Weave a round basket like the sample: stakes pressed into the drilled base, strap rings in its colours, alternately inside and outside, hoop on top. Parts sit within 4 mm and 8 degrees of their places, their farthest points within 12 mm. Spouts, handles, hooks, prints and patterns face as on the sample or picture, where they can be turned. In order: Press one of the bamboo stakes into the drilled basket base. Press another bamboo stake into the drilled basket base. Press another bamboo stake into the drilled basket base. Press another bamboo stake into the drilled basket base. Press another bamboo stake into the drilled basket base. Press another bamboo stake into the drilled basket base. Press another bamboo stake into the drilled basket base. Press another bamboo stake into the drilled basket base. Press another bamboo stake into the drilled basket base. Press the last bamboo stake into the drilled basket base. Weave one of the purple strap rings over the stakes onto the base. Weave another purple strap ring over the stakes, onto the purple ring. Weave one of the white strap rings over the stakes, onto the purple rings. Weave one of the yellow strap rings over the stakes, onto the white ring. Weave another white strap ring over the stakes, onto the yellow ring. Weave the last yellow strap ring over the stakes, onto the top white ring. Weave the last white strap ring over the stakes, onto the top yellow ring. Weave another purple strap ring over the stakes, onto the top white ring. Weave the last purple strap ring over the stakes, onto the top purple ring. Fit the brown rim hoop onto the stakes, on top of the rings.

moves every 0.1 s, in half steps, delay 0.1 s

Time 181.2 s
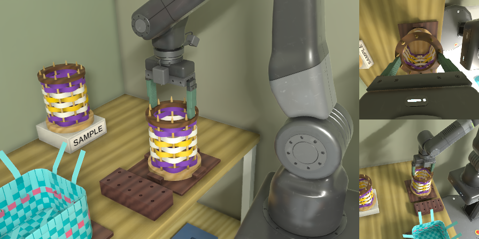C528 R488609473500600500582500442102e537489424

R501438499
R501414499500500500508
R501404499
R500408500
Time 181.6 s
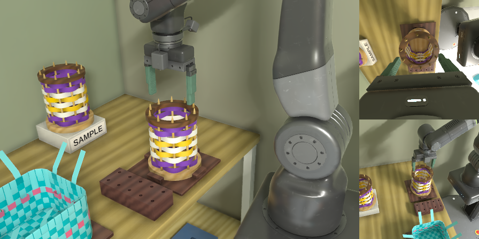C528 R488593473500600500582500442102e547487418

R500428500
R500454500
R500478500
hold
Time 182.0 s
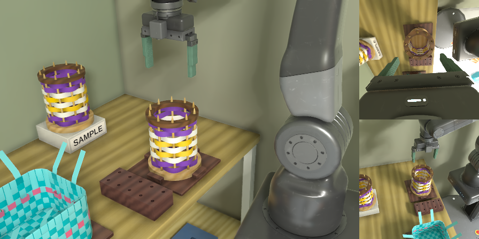C528 R488582473500600500582500442110e551487416

hold
hold
hold
hold
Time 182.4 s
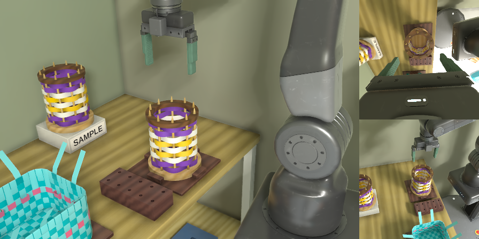C528 R488581473500600500582500442110e551487416

hold
hold
hold
hold
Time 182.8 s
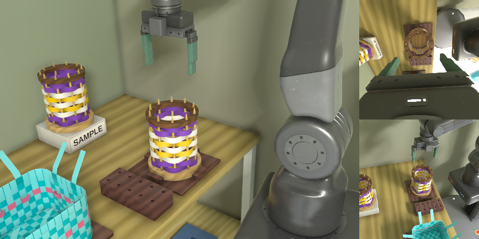C528 R488581473500600500582500442110e551487416

done
